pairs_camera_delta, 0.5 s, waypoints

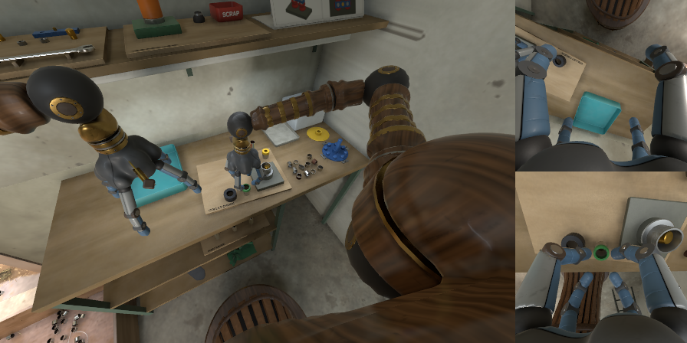R -53 34 794, 0 63 77, 94 25 -21, 56, tips 0 -38 179, 38 0 179, 0 37 179, -37 0 178. L -277 53 509, 4 60 80, 4 80 -60, 195, tips 0 110 179, 110 0 179, 0 -110 179, -110 0 179. Camera 755, 0 -63 -77

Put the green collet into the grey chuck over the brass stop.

R: position x=+0 y=+35 z=+43 grip=+1 thumb thumb_x=+0 thumb_y=+0 thumb_z=+0 index index_x=+0 index_y=+0 index_z=+0 middle middle_x=+0 middle_y=+1 middle_z=+0 ring ring_x=+0 ring_y=+0 ring_z=+0 | L: position x=+0 y=+0 z=+0 rotation rx=+0.1 ry=+0.0 rz=+0.0
